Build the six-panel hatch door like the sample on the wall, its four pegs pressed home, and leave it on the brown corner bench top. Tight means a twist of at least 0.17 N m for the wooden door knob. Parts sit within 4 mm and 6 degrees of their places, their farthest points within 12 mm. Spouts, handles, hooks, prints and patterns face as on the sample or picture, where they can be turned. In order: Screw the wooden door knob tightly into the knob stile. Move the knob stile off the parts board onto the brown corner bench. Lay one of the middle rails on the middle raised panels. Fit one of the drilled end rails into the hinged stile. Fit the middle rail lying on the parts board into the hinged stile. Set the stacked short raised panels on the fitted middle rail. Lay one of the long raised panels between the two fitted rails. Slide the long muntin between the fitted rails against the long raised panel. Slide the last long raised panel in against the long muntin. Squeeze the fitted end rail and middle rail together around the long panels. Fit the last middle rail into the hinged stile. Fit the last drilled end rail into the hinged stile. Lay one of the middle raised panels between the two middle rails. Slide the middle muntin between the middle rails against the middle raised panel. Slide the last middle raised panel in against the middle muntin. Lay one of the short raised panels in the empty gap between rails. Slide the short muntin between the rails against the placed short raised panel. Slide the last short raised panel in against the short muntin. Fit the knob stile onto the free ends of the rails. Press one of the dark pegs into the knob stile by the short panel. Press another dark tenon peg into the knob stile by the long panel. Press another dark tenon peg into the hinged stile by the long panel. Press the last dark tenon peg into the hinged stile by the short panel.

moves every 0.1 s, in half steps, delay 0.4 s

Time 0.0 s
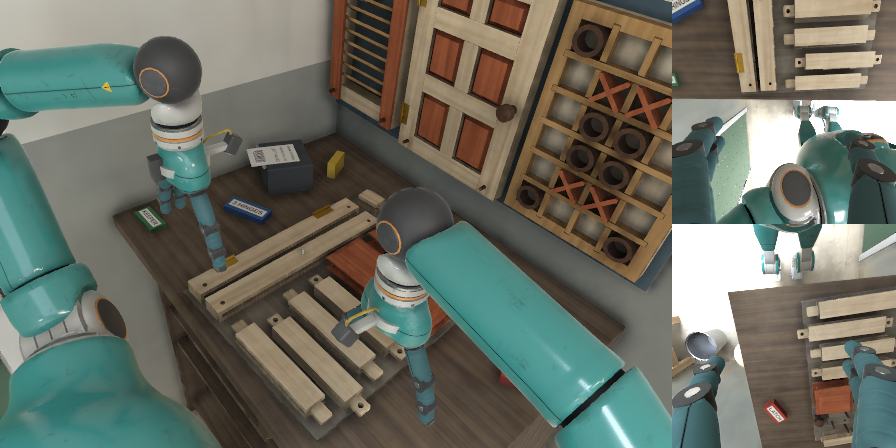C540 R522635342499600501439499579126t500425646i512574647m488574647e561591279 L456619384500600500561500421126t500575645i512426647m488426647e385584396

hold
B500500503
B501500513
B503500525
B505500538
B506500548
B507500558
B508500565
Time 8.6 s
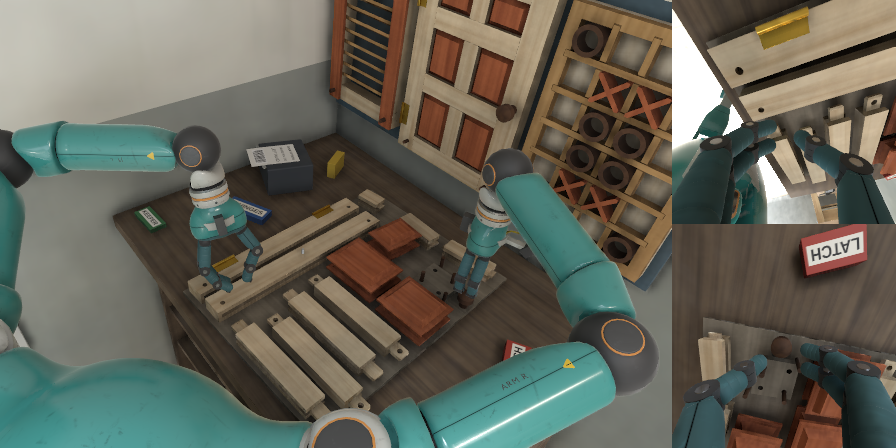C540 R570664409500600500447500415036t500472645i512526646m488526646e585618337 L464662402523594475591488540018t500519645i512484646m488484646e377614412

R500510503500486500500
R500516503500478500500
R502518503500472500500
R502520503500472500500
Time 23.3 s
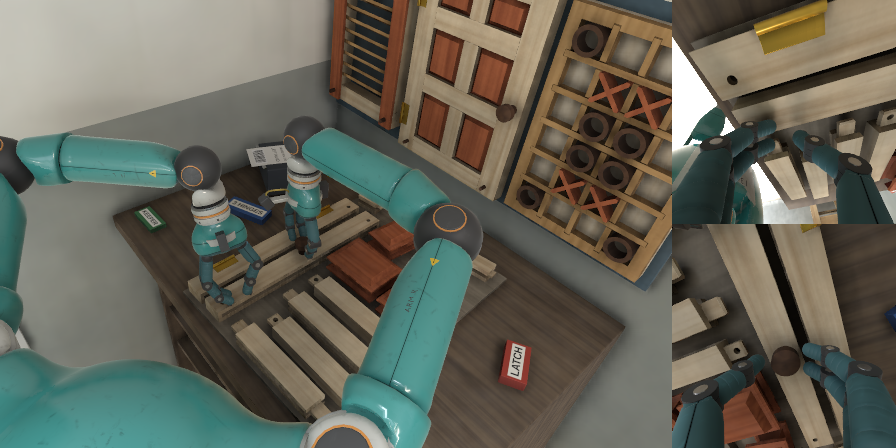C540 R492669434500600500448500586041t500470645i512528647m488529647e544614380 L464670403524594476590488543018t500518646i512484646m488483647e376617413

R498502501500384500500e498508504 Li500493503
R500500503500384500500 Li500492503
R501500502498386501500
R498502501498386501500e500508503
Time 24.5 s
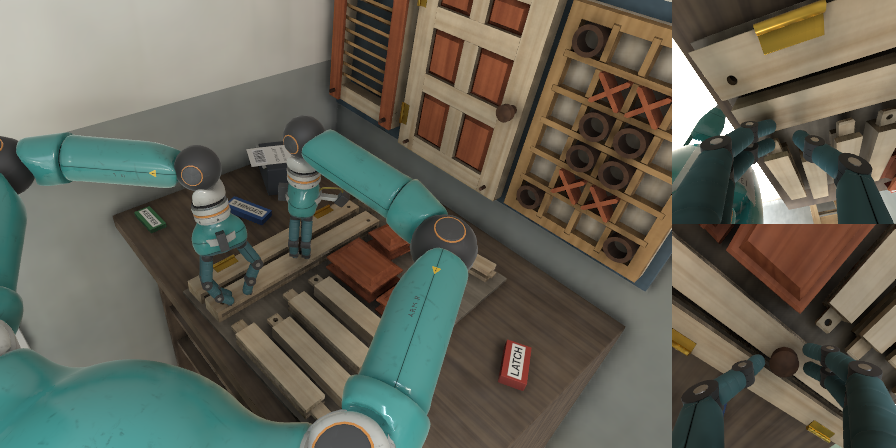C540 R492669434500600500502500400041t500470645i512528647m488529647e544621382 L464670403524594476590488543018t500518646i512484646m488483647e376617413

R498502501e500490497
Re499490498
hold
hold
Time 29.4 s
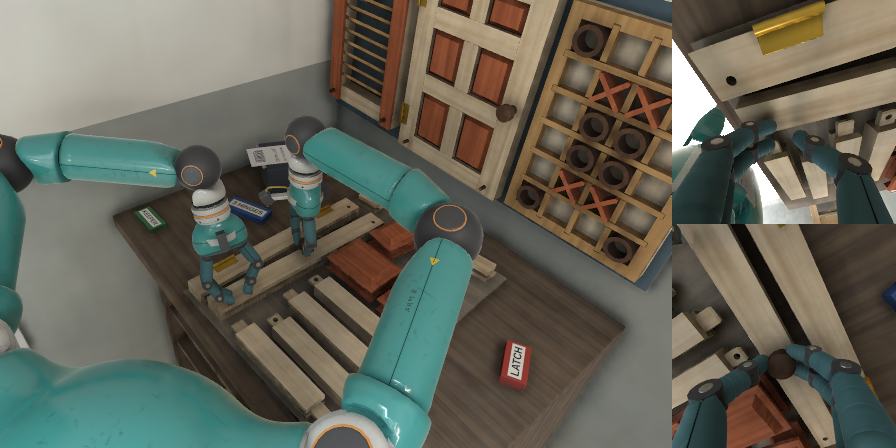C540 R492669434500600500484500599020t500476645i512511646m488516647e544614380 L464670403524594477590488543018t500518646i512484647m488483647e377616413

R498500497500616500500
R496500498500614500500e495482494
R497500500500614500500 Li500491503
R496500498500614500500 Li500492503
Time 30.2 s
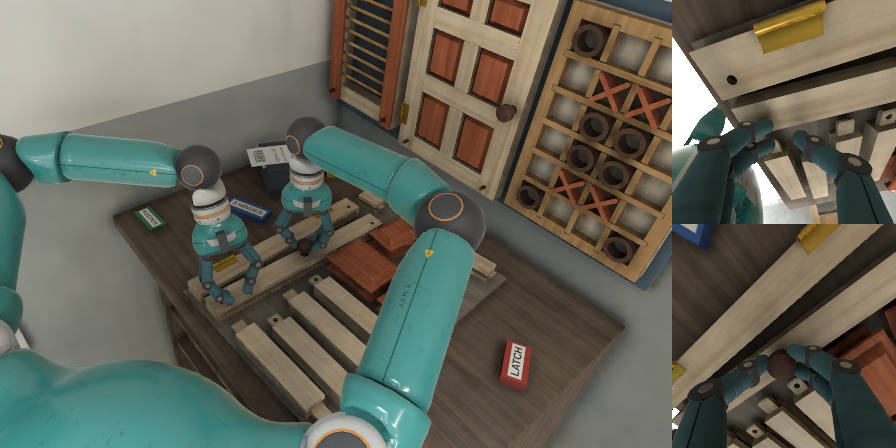C540 R493669434500600500600500498020t500477645i512511646m488516647e542607378 L464670403524594476590488543019t500518646i512481647m488483647e377617413

R497500500501500502500
Li500495502
Li500496502
Rt500517494i500488495m500484494
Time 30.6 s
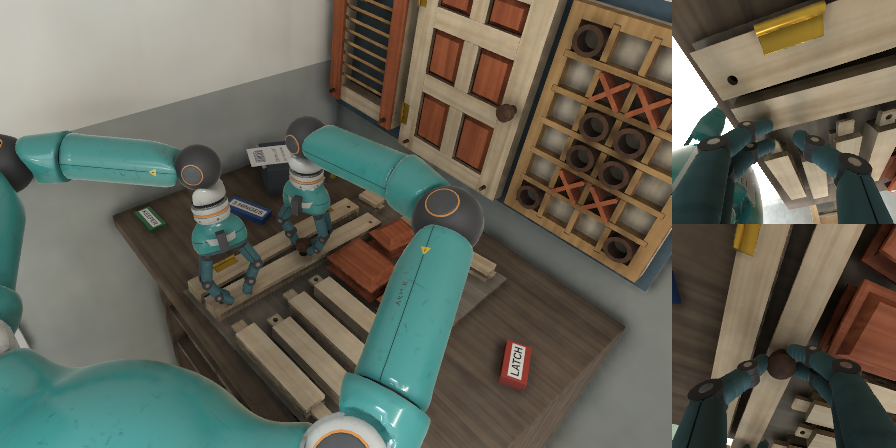C540 R493669434501600500591499459020t500476645i512511646m488516647e542605378 L464670403523594476590488543019t500518646i512480647m488483647e377616413

Rt500501500i500499500m500499500 Li500497502
Rt500498500i500501500m500501500
Rt500497500i500502500m500502500 Li500498502
Rt500497500i500503500m500503500
Rt500492500i500512500m500511500 Li500498502
Rt500494500i500517499m500512499
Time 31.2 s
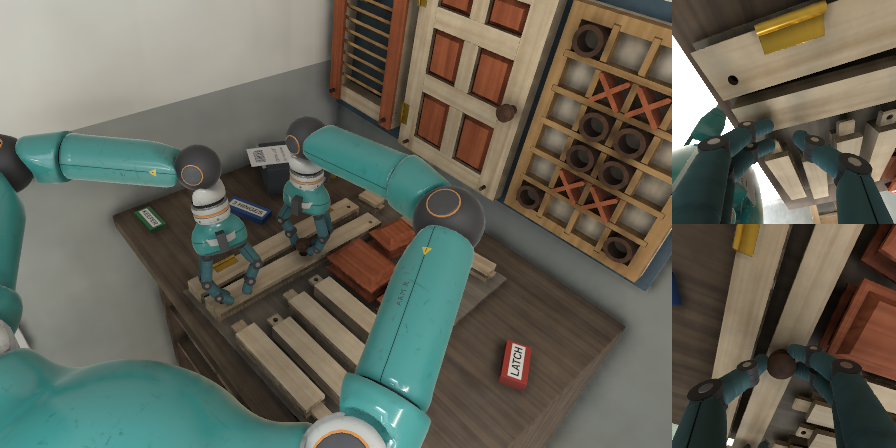C540 R493669434500600500591500458022t500475645i512512646m488517647e542605378 L464670403523594476590489543019t500518646i512481647m488483647e377616413

Rt500497500i500518499m500509499 Li500498502
Rt500502500i500508500m500503499
Ri500501500
R500500500500474500500 Li500498501
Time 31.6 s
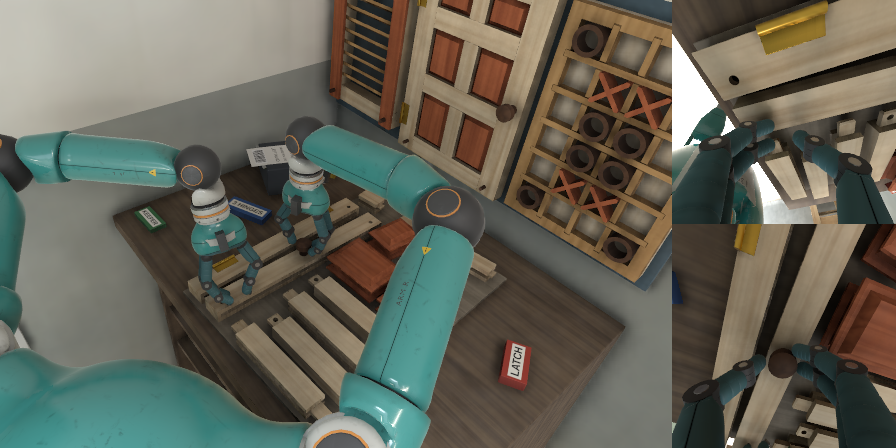C540 R493669434500600500591500459034t500470645i512519647m488523647e542605378 L464670403523594476590489543019t500518646i512482647m488483647e376616413

R498500501500426500500
R500502503498396501500e499510506 Li500499501
R500502503498388501500
R498500501500386500500
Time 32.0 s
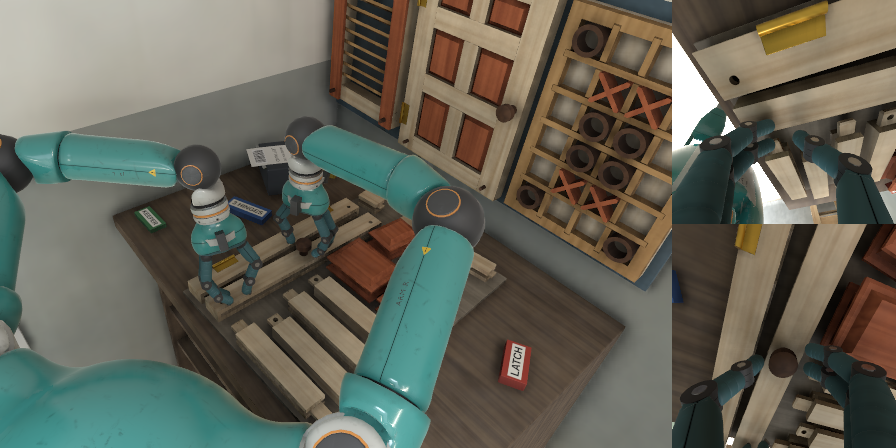C540 R493669434500600500592500461042t500470645i512530646m488529646e542605378 L464670403523594476590489543018t500518646i512482647m488483647e376616412

R502500499500384500500
R502500499498384501500e504514505
R501502502498386501500 Li500500501
R501500502500386500500
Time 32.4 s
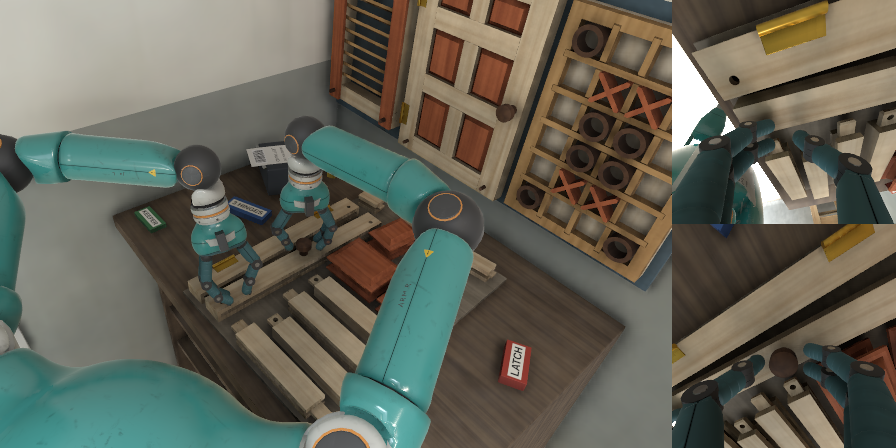C540 R492669434500600500593500536041t500470645i512529646m488529646e542608378 L464670403523594476590489543018t500518646i512482647m488483647e376616413

R503502500500384500500e502510503
R501502502498384501500
R501500502498386501500
R501500502500386500500e503508500
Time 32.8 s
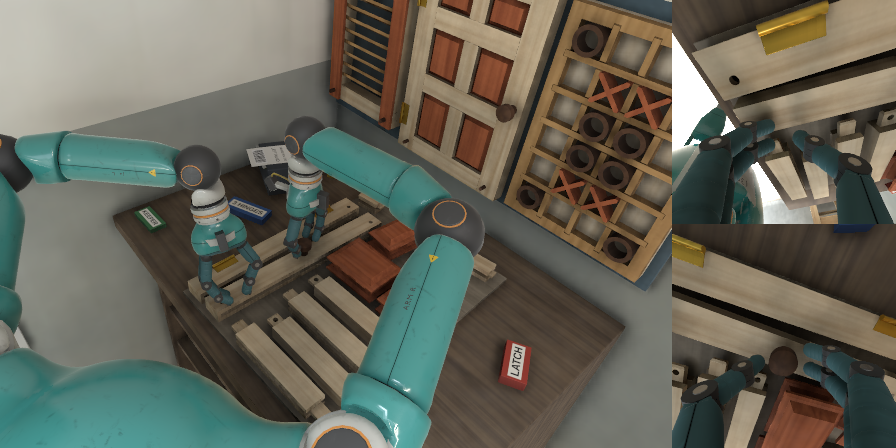C540 R492669434500600500532500595041t500470645i512529646m488529646e544611379 L464670403523594476590489543018t500518646i512482647m488483647e376616412

R501500502500384500500 Li500500501
R501500502500384500500
R502500503498386501500e501508502 Li500500501
R501502502497386500500
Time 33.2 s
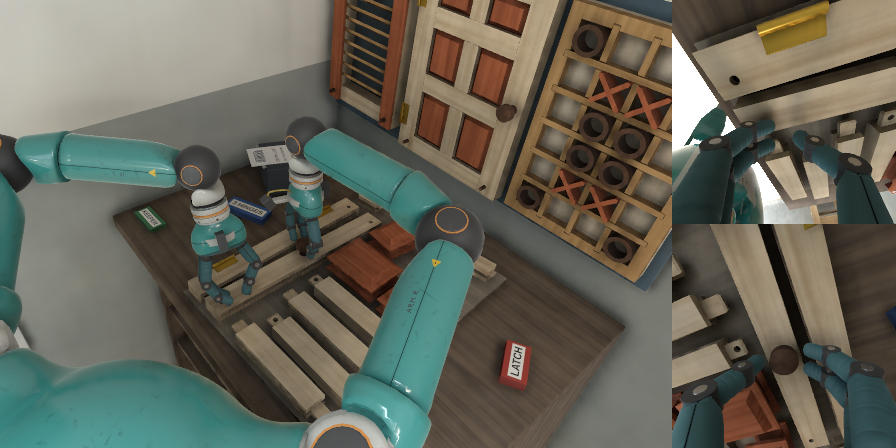C540 R493669434500600500448500585041t500470645i512529646m488529646e545615380 L464670403523594476590489543018t500518646i512482647m488483647e376616412

R498502501500386500500
R498502501500384500500
R500500503500384500500e498508504
R500502503498386501500
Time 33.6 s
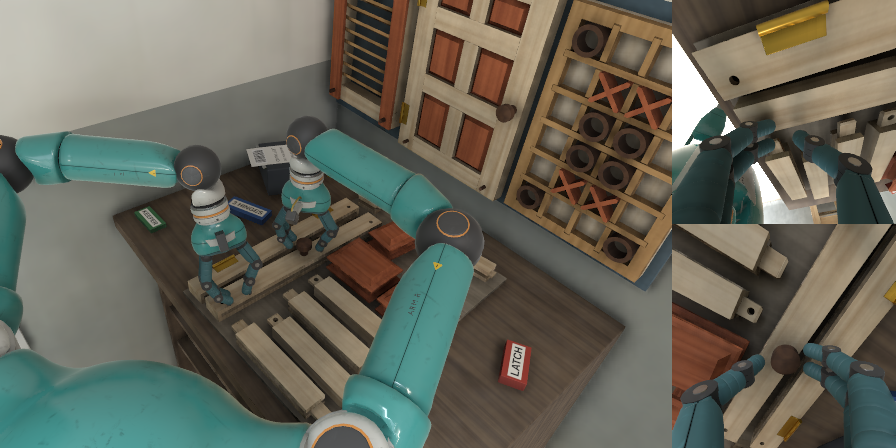C540 R493668434500600500401500515041t500470645i512529646m488529646e545617380 L464670403523594476590489543018t500518646i512483647m488483647e376617413

R501500502498386501500e500502503
R501502502499384498500
R501500502500384500500
R500502500498386501500
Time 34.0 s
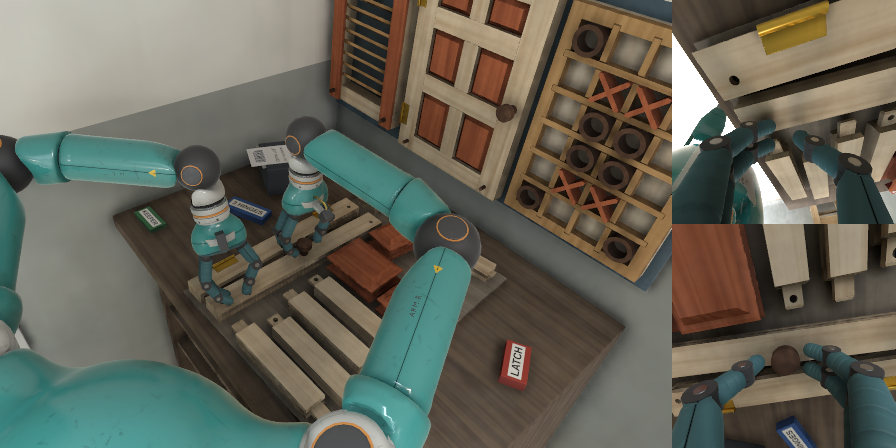C540 R493668434500600500425500433041t500470645i512529646m488529646e545619381 L464670403523594476590489543018t500518646i512483647m488483647e376617413

R500502497500386500500e501506502
R500500497500410500500
R502500499500458500500
R503502500500490500500
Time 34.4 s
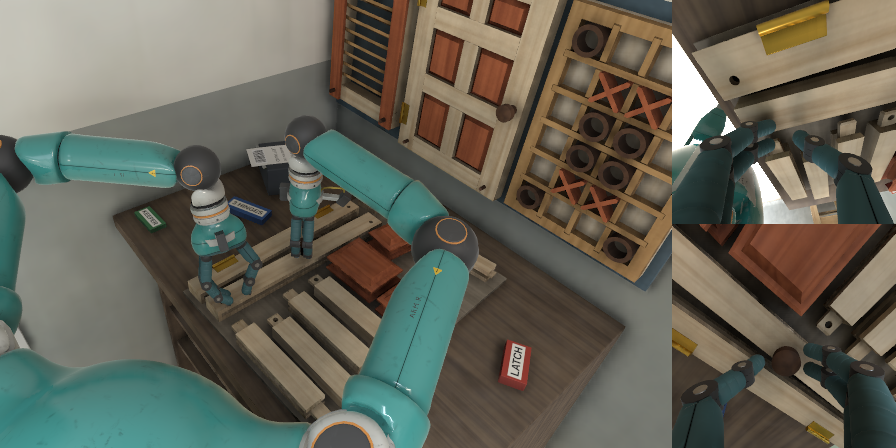C540 R493669434500600500503500400041t500470645i512529646m488529646e545621382 L464670402523594476590489543018t500518646i512483647m488483647e376617413

Li500499501
hold
hold
hold
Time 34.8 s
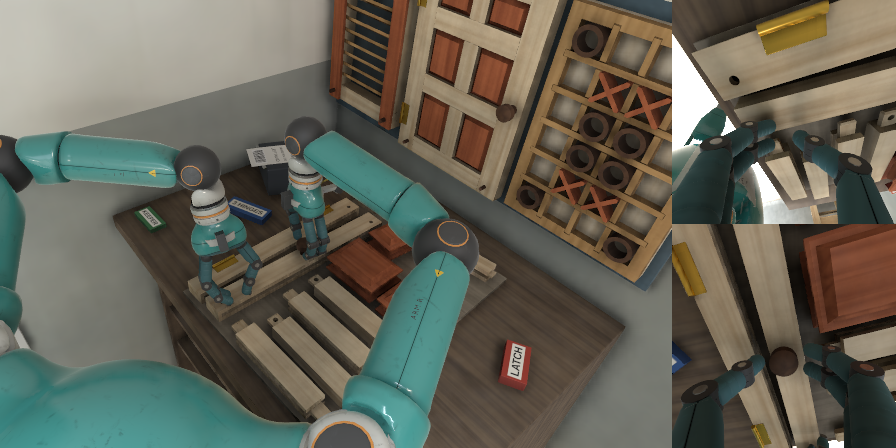C540 R493669434500600500552500415041t500470645i512529646m488529646e545622382 L464670402523594476590489543018t500518646i512483647m488483647e376617413

R502500499
hold
R503500500
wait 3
Rt500504500i500496500m500496500
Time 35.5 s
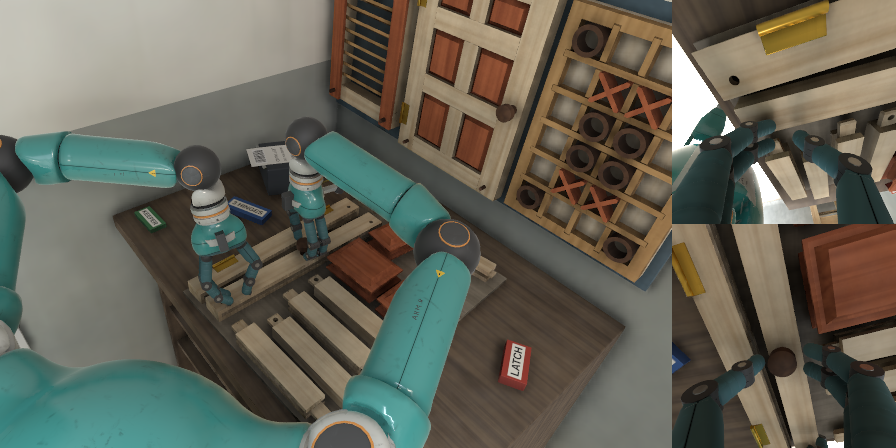C540 R493669433500600500552500415041t500470645i512529646m488529646e546622381 L464670402523594476590489543018t500518646i512483646m488483647e376617413

hold
Rt500504500m500496500
Rt500504500i500496500m500496500
Rt500504500i500496500m500496500
Rt500499500m500496500 Li500498501
Ri500496500m500496500
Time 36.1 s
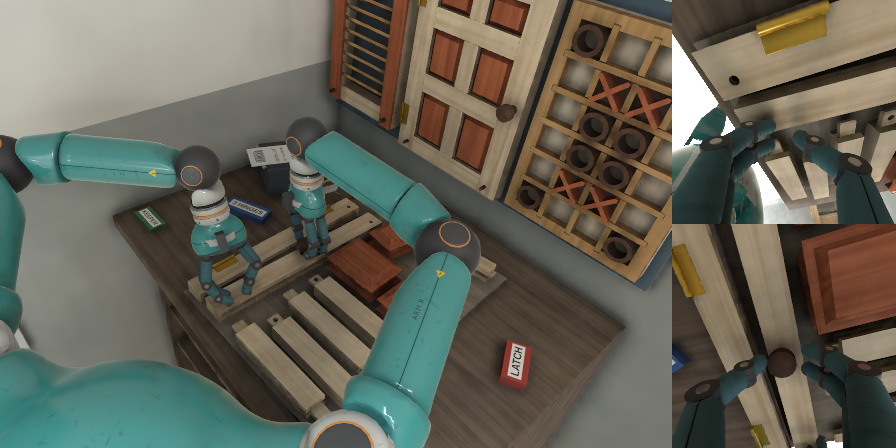C540 R493669433500600500552500415035t500473645i512526646m488526646e546622381 L464670402523594476590489543018t500518646i512483646m488483647e376617413

Ri500496500m500496500
Rm500496500
Ri500496500m500496500
Ri500496500m500496500
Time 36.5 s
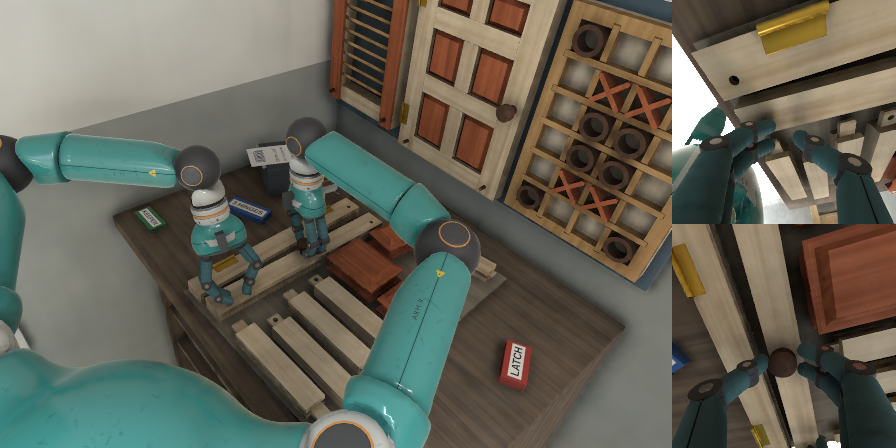C540 R493669434500600500552500415030t500475645i512522646m488522646e546622381 L464670403523594476590489543018t500518646i512483646m488483647e376617413

Rm500501500
Ri500496500m500501500
Ri500496500
Ri500501500 Li500499502
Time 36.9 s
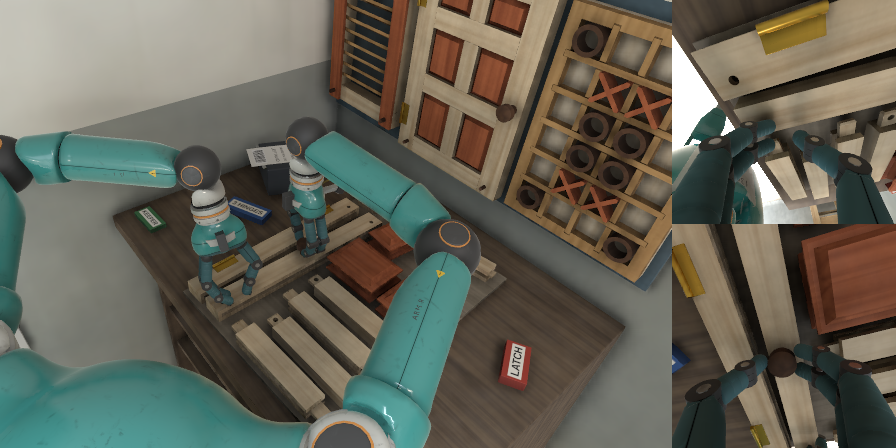C540 R493669433500600500552500415027t500473645i512518646m488518646e546622381 L464670403523594476590489543018t500518646i512483646m488483647e376617413

Rt500513496i500492497m500490497
Rt500523492i500485494m500483494
Rt500516495i500488496m500487496
R500500500500526500500t500516494i500487495m500487495
R500500500500572500500t500519493i500485494m500484494e500490497
R498500501500604500500t500521491i500484493m500483493 Le500512503
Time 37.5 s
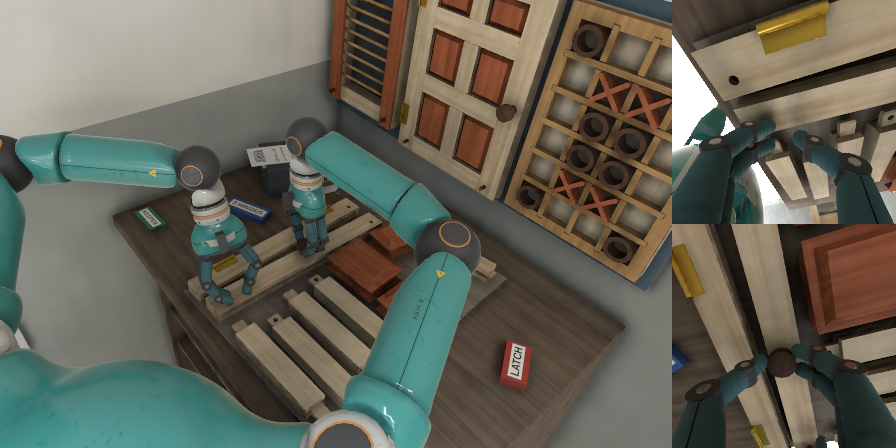C540 R493669433500600500552500415025t500475645i512516646m488518646e546622381 L464670403523594476590489543018t500518646i512483646m488483647e376617413

R500500503500614500500t500523490i500482492m500481492 Li500498501
R501500502500614500500t500526488i500480491m500479491e502488499
R501500502502614499500t500528486i500478489m500477489
R501500502502616499500t500529486i500477489m500476489 Li500496502
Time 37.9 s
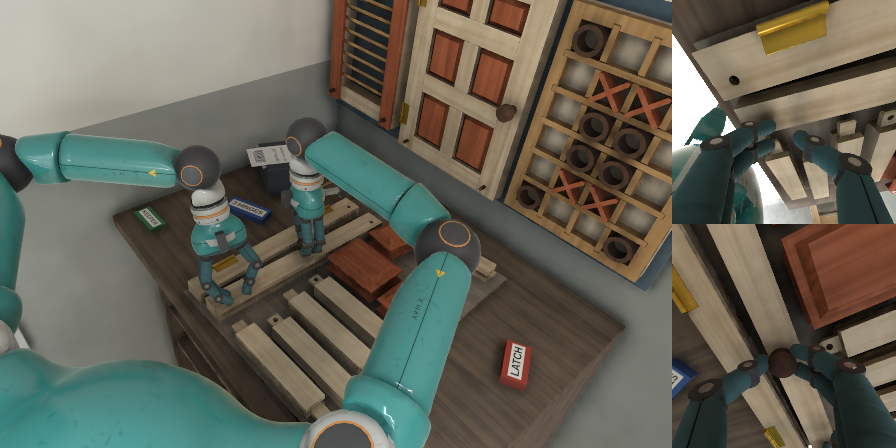C540 R493669433500600500529500404021t500477645i512514646m488517646e546621381 L464670403523594476590489543018t500518646i512483647m488483647e376616412

R500500503502616499500
R500500503502616499500e498490497
R501500502502616499500 Li500495502
R503500500500614500500e499488498 Li500494502
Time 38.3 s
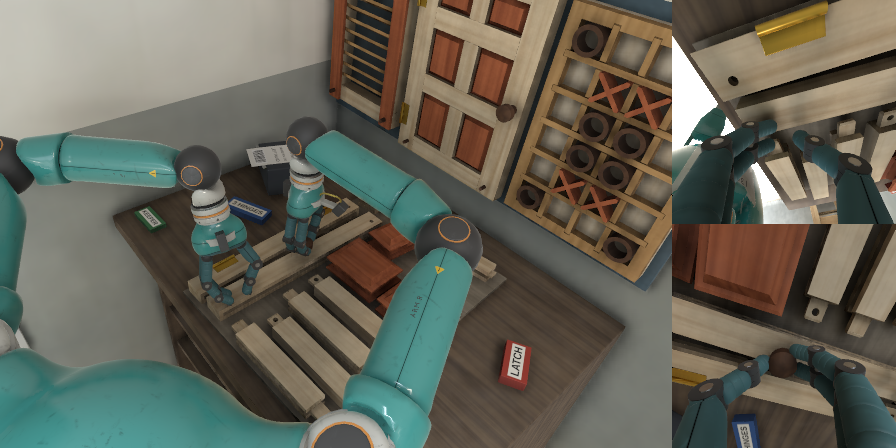C540 R493669434500600500446500416020t500478644i512514646m488516646e545620381 L464670403523594476590489543017t500518646i512484646m488483647e376617413

R504500502500614500500
R502500503502616499500e501486494 Li500493502
R501500502502616499500
R503500500502616499500 Li500492503
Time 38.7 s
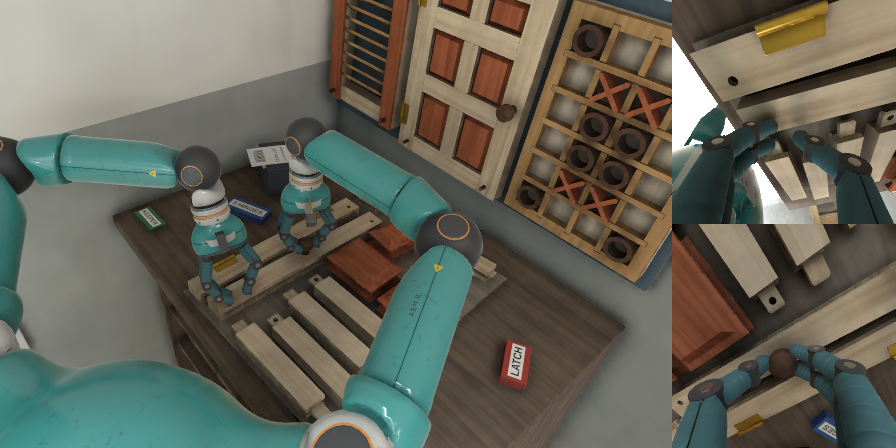C540 R493669434500600500401500488020t500478644i512514646m488516646e545618381 L464670403523594476590488543017t500518646i512485646m488483647e376618413

R503500500500614500500e498484497 Li500491503
R502500499499614498500 Li500490503
R500500500499616498500 Li500490503
R500500500500616500500e499488496
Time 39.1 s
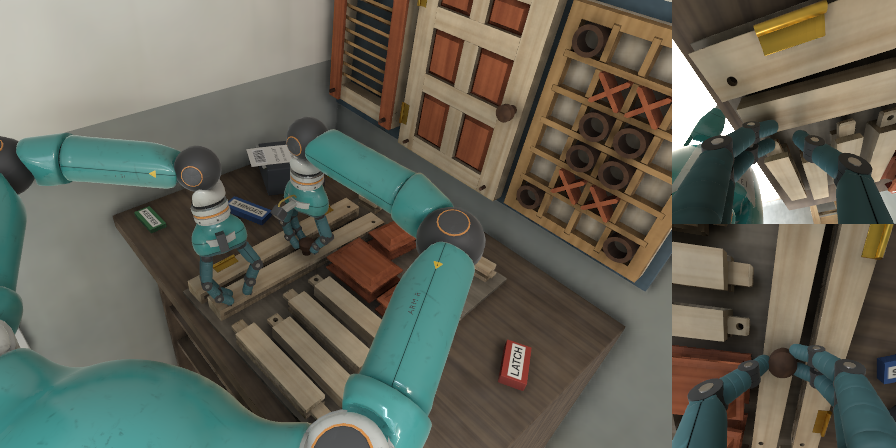C540 R493669434500600500427499568020t500478644i512514646m488516646e545616380 L464670403524594476590488543017t500518646i512486646m488483647e376618413

R500500500502614499500 Li500490503
R499500498502614499500e496482495
R499500498500616500500 Li500490503
R499500498500616500500
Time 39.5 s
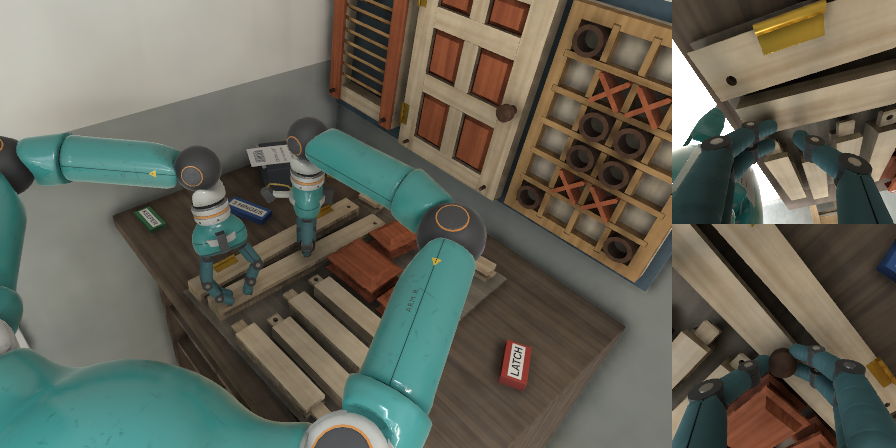C540 R493669434500600500506500600020t500478644i512514646m488516646e545613379 L464670403524594476590488543017t500518646i512485646m488483647e376617413

R499500498500614500500e494480495 Li500491503
R497500500500614500500
R497500500500616500500
R497500500500590500500
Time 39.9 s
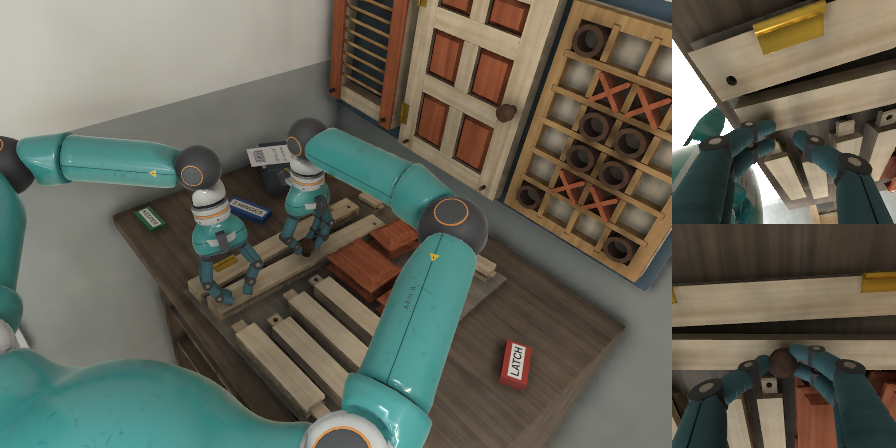C540 R494669434500600500580500560020t500478644i512514646m488516646e544610378 L464670403524594476590488543018t500518646i512483646m488483647e376617413

R497500500500544500500i500481491m500473488 Li500493503
R500500500500500500500t500528486m500469486 L500500500
Ri500487494m500468485 Li500496503
Rt500528486i500490495m500468485 Li500497502
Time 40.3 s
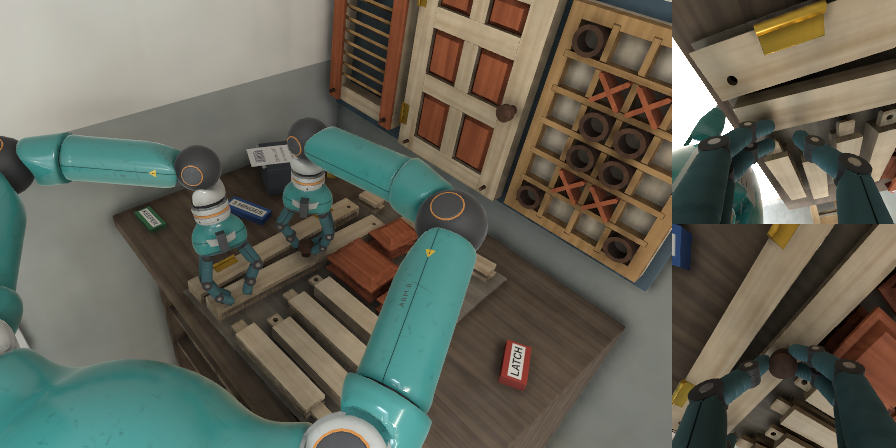C540 R494669434500600500597500477019t500478644i512511645m488518646e543606378 L464670403524594476590488543019t500518646i512481646m488483647e376617413

Ri500494497 Li500498501
Li500499501
Li500500501
R500500500500502500500i500494498m500467484 Li500501500
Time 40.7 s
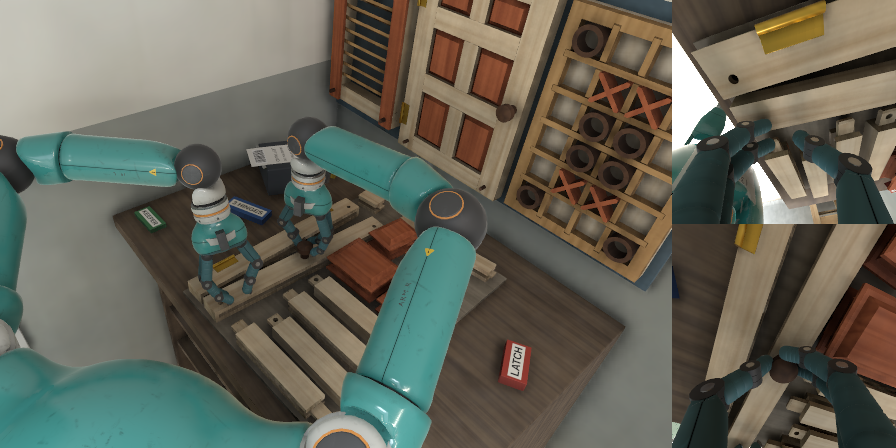C540 R494669434500600500593499463014t500480643i512503642m488519646e543606378 L464669403523594476590489543020t500518646i512478648m488483647e377617413

R500500500500508500500 Li500501500
R500500500500510500500 Li500502499
R500500500501508502500t500522490i500499500m500470486
Rt500521491i500500501 Li500503499
R500500500500502500500t500524489i500498500m500468485 Li500503499
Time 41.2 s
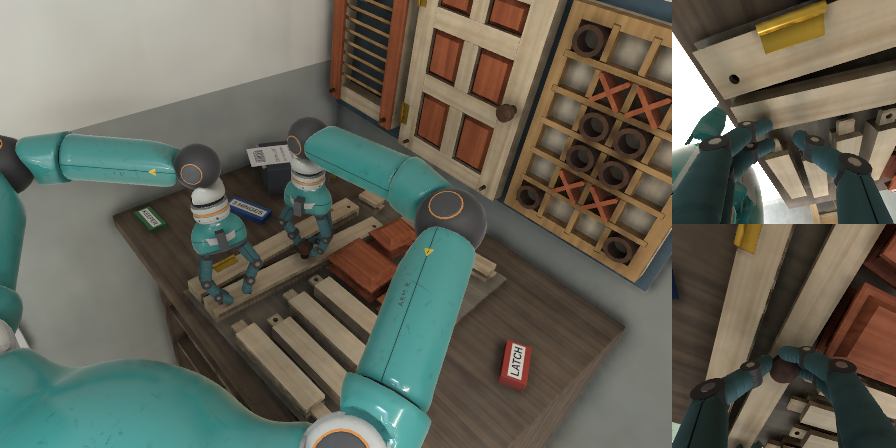C540 R494669434501600499592499462013t500480643i512503642m488519646e543606378 L464669402523594476590489543020t500518646i512479648m488483647e376617413

Rt500527487i500495498m500466483 Li500503499
Ri500496498
Ri500495498m500468484
Rt500513495i500498499m500482494
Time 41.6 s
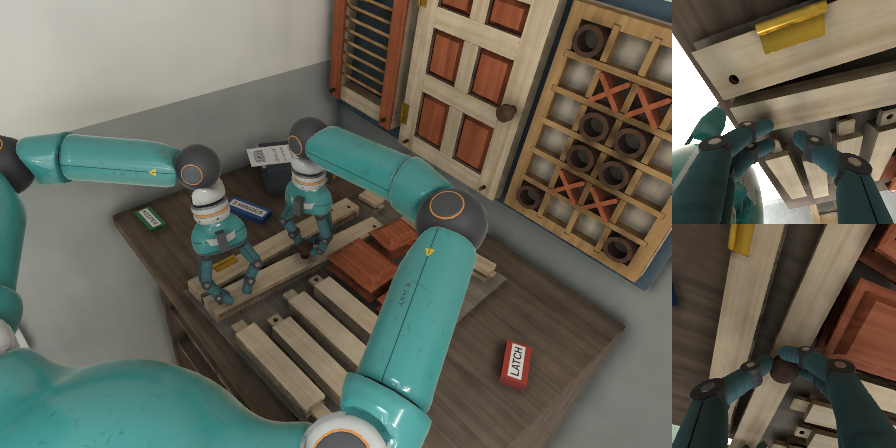C540 R494669434500600500591500458013t500480643i512503643m488519647e543606377 L464670403523594476590489543019t500518646i512481647m488483647e376617413

Rt500499500i500501500m500499500
Rt500498500i500502500m500501500
Rt500497500i500503500m500502500
Rt500497500i500505501m500503500
Rt500490501i500518503m500508500
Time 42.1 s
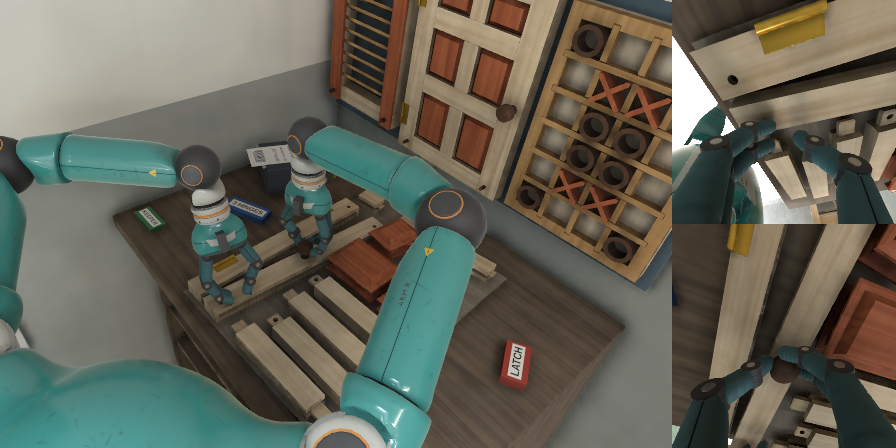C540 R494669434501600499590499457013t500481644i512502643m488520647e543606378 L464670403524594476590488543018t500518646i512483647m488483647e376617413

Ri500527503
Rt500494501i500521502m500505499
Rt500499501i500512501
hold
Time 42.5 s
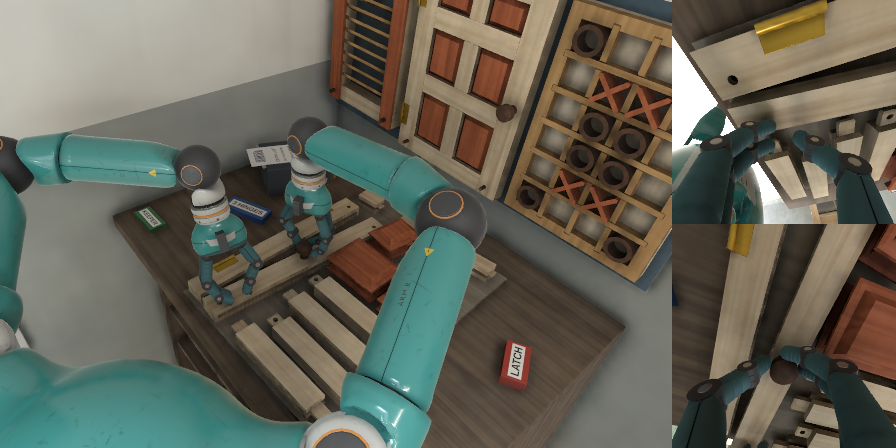C540 R494669434500600499590499457020t500477644i512505643m488523647e543606377 L464670403524594476590488543018t500518646i512483647m488483647e376617413

L500502500
L500504500
L500504500i500499500
L500506500
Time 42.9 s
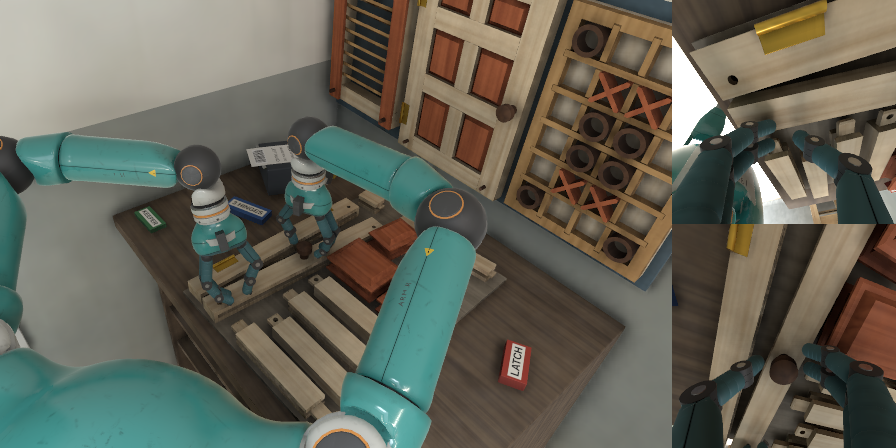C540 R494669434500600499590499457041t500470645i512528646m488529646e543606377 L464670403524594476590488543018t500518646i512483647m488483647e376617413

R499502498500490500500
R496502495500476500500
R497500492500466500500
R497500490500464500500
R497500490500464500500 Li500498502
R498500491500464500500e505498496
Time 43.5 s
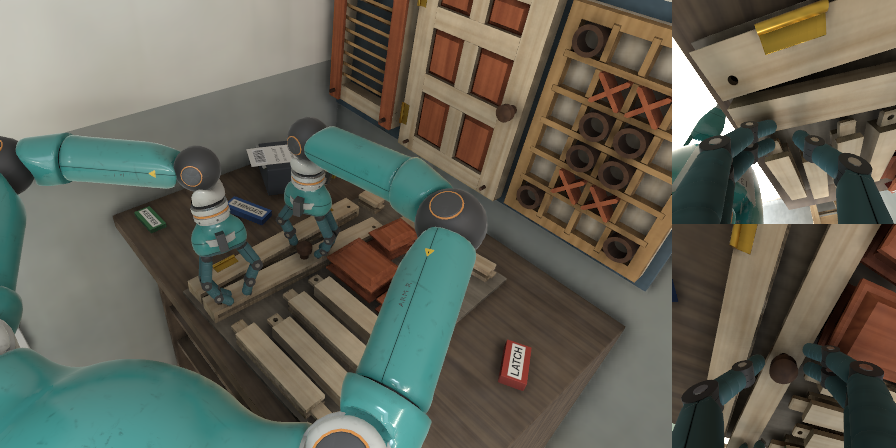C540 R494669433500600500593499462041t500470645i512528646m488529646e543606377 L464670402524594476590488543017t500518646i512484646m488483647e376617413

R498500494500468500500e503498498 Li500497502
R499500498498474501500
R501500502498484501500
R501502502500494500500
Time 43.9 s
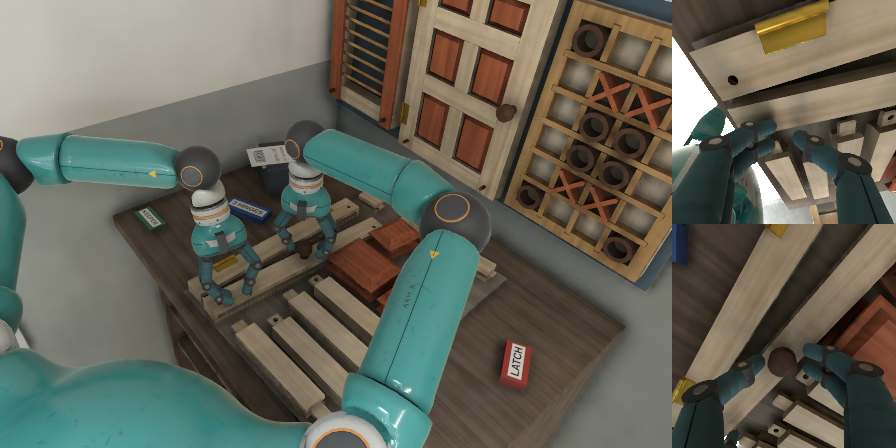C540 R493669431501600500599499489041t500470645i512528646m488529646e544607377 L464670402524594476590488543017t500518646i512484646m488483647e376617413

Li500496502
hold
hold
Rt500505500i500496500m500496500
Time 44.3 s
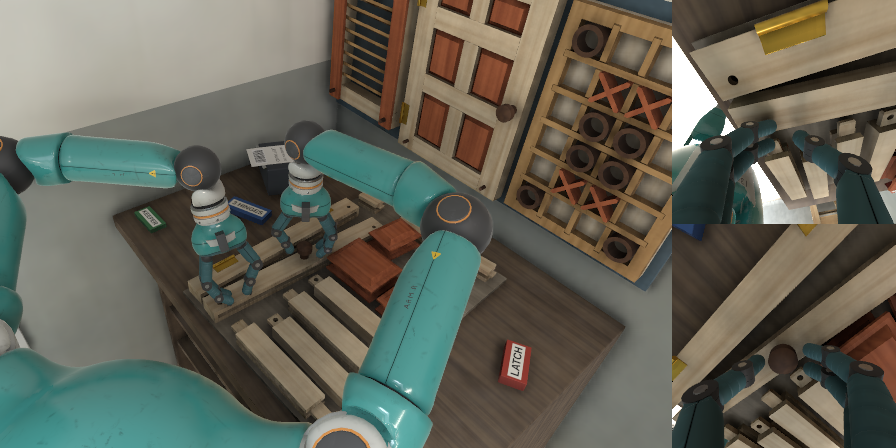C540 R493669431500600500600500505041t500470645i512528646m488529646e545607377 L464670403524594476590488543017t500518646i512484646m488483647e376617413

hold
Rt500505500m500496500 Li500496502
Rt500505500i500496500m500496500 Li500495502
Rt500505500i500496500m500496500
Rt500499500m500496500
Rt500499500i500496501m500496501
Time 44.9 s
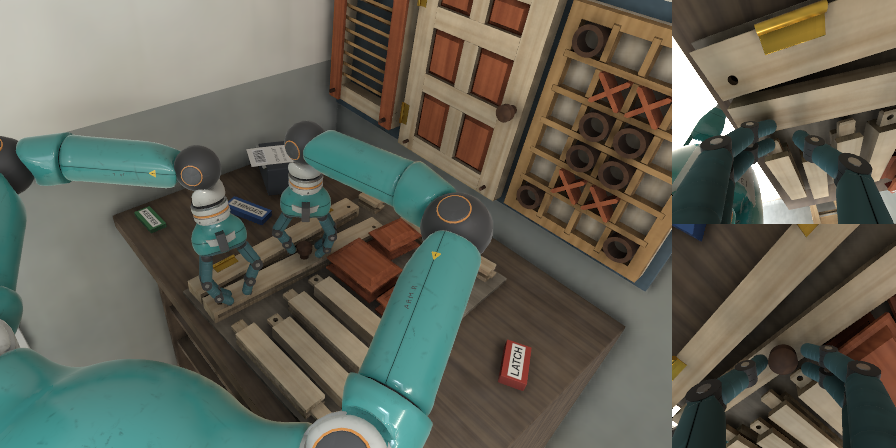C540 R493669431500600500600500505034t500474645i512525646m488526646e545607377 L464670403524594476590488543018t500518646i512484646m488483647e376617413

Ri500496501m500496501
Ri500496500m500496500
Ri500494500m500494500 Li500494502
R500500500i500499500m500494500
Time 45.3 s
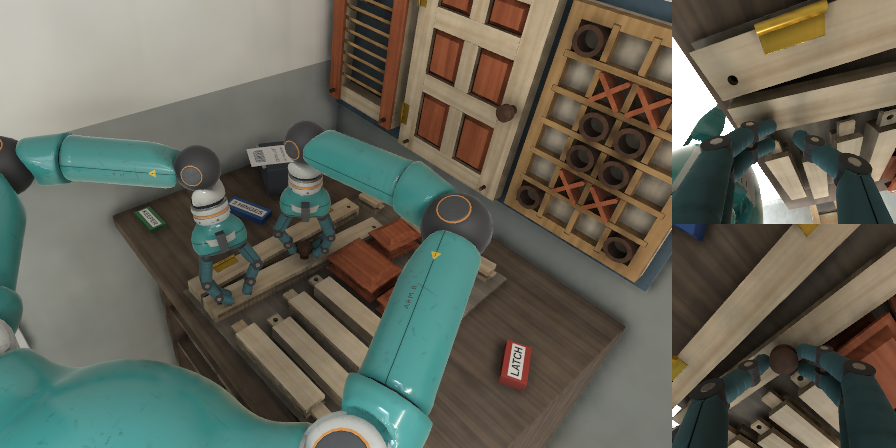C540 R493669431500600500600500505029t500475646i512521646m488521646e545607377 L464670403524594476590488543018t500518646i512484646m488483647e376617413

Rm500495500
Rm500494500
Rt500509497i500491497m500494497
Rt500522492i500482493m500485493
Rt500525489i500479491m500482491
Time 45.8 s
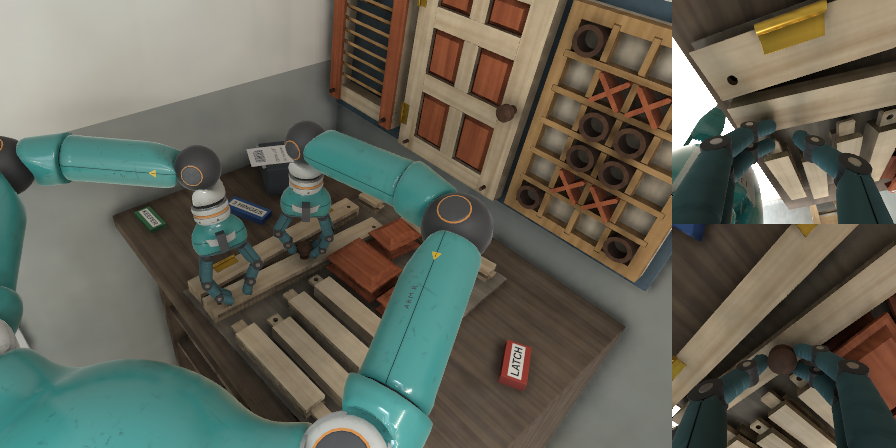C540 R493669431500600500600500505025t500475646i512519647m488515647e545607377 L464670403524594476590488543018t500518646i512483647m488483647e376617413

Rt500524490i500480492 Li500494502
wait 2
R500500500500506500500
R500500500500510500500
R500500500500512500500
R501500502500510500500t500526489i500477491m500481492
R501500502500506500500t500529486i500475489m500479490
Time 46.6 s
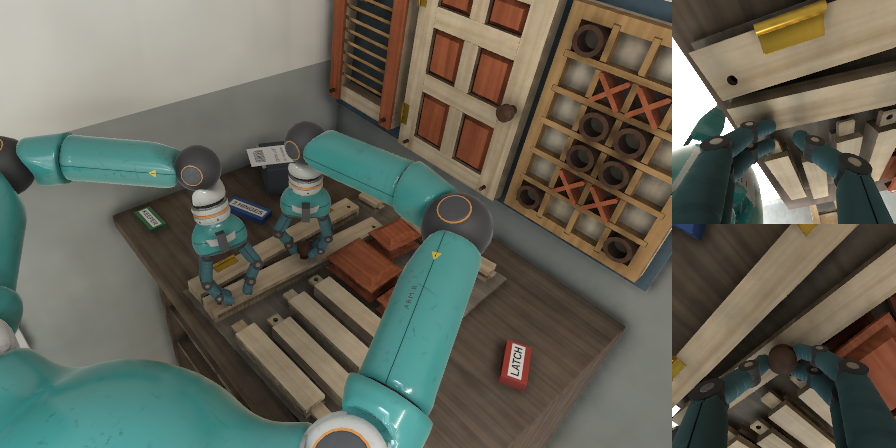C540 R493669431500600500600500505020t500478645i512517647m488513646e545607377 L464670403524594476590488543018t500518646i512483647m488483647e376617413

Rt500532484i500473487m500478489
hold
hold
R501498502500492500500 L497492502i500493502
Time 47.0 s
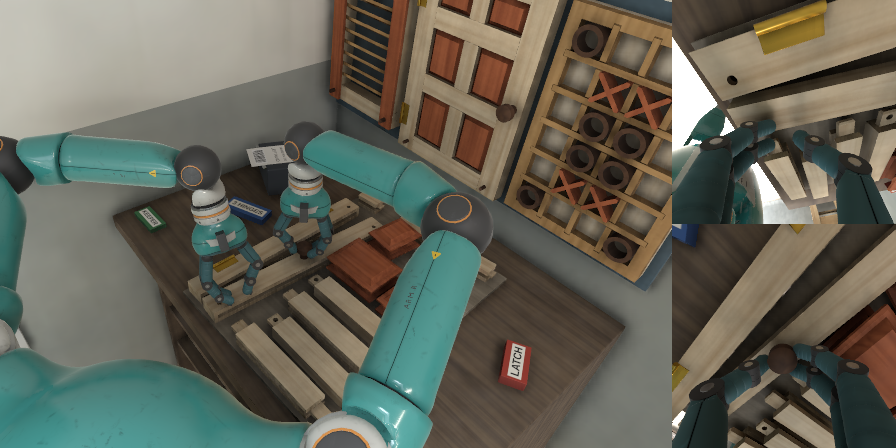C540 R493669431501600500600499498020t500478645i512517647m488512646e545607377 L464670403524594476590488543018t500518646i512483646m488483647e376617413

R501498502500484500500 L489480508
Rt500529486i500474489m500480491 L470480527i500499500
R497494500498496501500t500526488i500476490m500483492 L451488544i500504499
R495492504498496501500t500522491i500479492m500486494 L438496554498500501500i500505498
R492486506500494500500 L435498556i500504499
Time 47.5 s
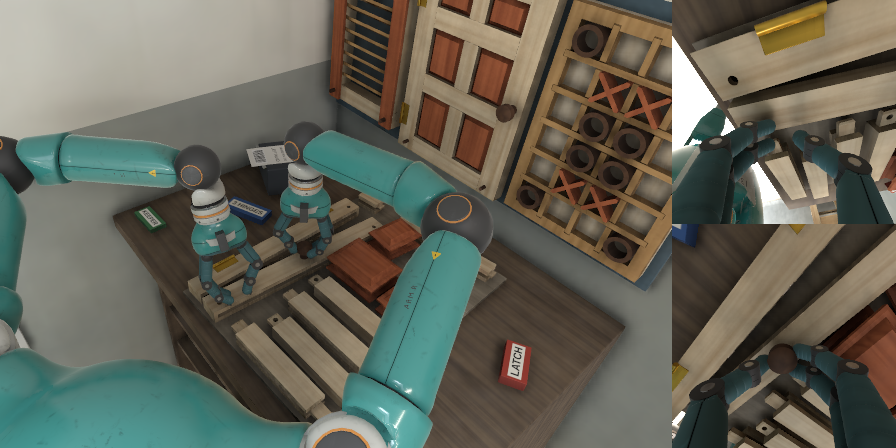C540 R493669431501600500600499500019t500478645i512517646m488512646e545607377 L464669403523594476590489543019t500518646i512481648m488483647e376617413

R495466504 L440498553498500501500
R500438500t500526489i500477490m500483493e491472492 L448502544
R510414490t500529486i500474488m500481491e500460480 L466510528
R519408478500494500500t500531484i500472486m500478489e508458474 L484518512
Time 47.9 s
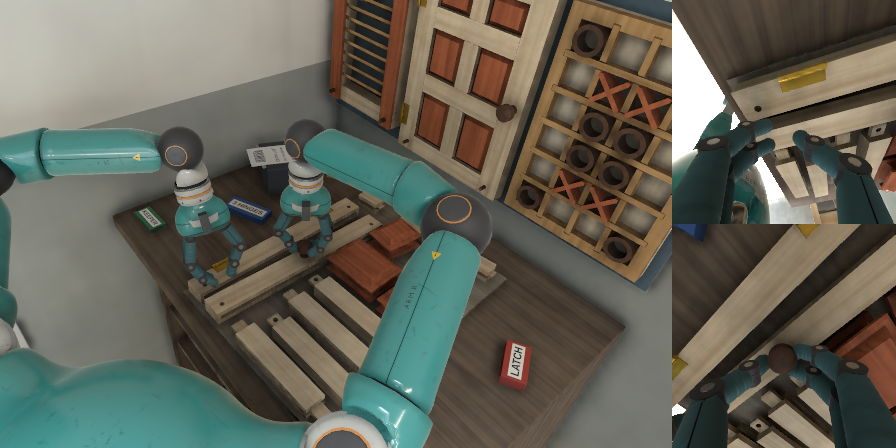C540 R493668431500600500600500506020t500478645i512517647m488512646e545607377 L454666411524594476590489543019t500518646i512481647m488483647e368618410

R525436476500472500500e518474477 L496514505
R526472475500446500500e527494482
R530494470498436501500e538506481
R537498462498434501500e546508475
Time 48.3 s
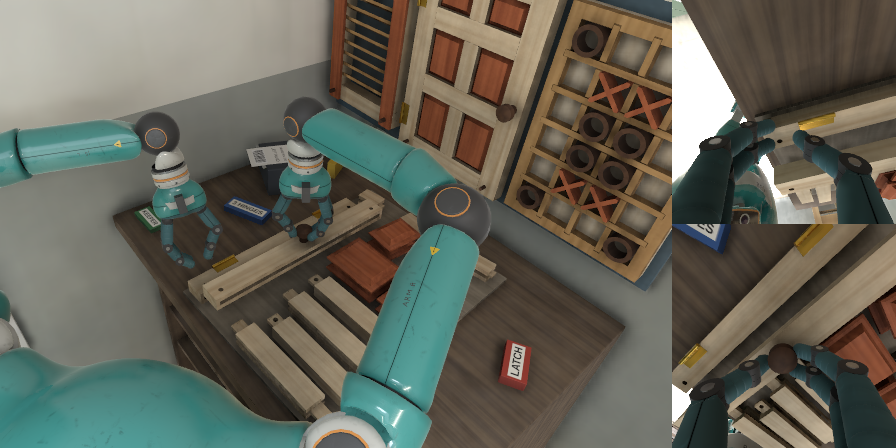C540 R493656431500600500600500508019t500478645i512518647m488512646e543602375 L443667421523594475590489543018t500518646i512483647m488483647e361619407

R542498459500432500500e550508470
R542500456499432498500e549510468
R542500456497434500500e546510465
R543500458498434501500e545510464
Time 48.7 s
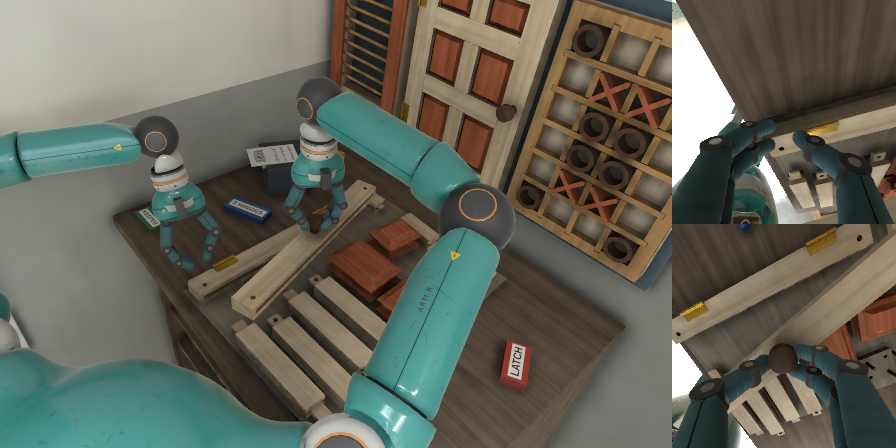C540 R499648425500600500591500541019t500478644i512518647m488512646e550599370 L443669422523594475590489543018t500518646i512483647m488483647e361620407

R543498458498434501500
R542496456500432500500
R544500455497432500500
R543500458497434500500
